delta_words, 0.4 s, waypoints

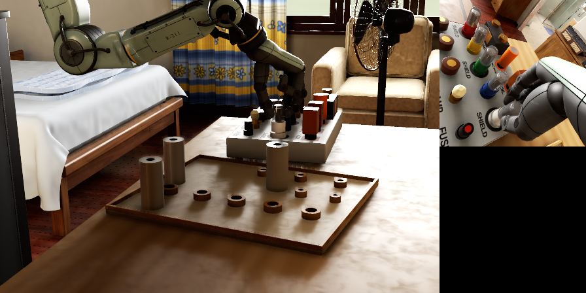R 123 324 1381, 2 100 -2, 90 -1 43, 17, tips 20 36 148, 31 72 149, 7 72 149, -13 52 67. Camera 433, -1 28 96, 100 2 0

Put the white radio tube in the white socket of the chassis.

R down 24 near 1 tipaway 0 close 15t503533487i498485495m500484493r500500500
